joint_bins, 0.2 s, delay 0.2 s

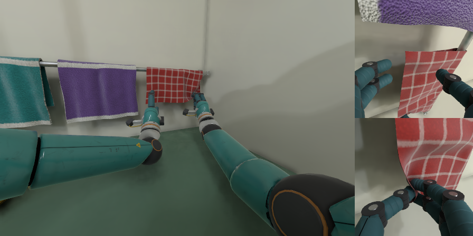R joints 52 -5 35 55 -32 28 11, 749 -251 1046, 87 -8 48, -48 5 88, 0, tips 0 -5 146, 12 3 147, -12 3 147. L joints 72 7 -76 43 -66 -64 -47, 705 -47 1033, 88 -12 46, -46 6 89, 62, tips 0 40 145, 12 -39 147, -12 -39 147. Torso joints 482. Base. Head -14 14. Camera 199 -23 1088, 94 -24 -24, -24 -97 0

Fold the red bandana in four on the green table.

128 128 128 128 128 128 128 0 128 128 128 128 128 128 128 128 128 129 127 128 126 128 128 129 127 128 128 128 128 128 128 128 128 128 128 128 128 128 128 128
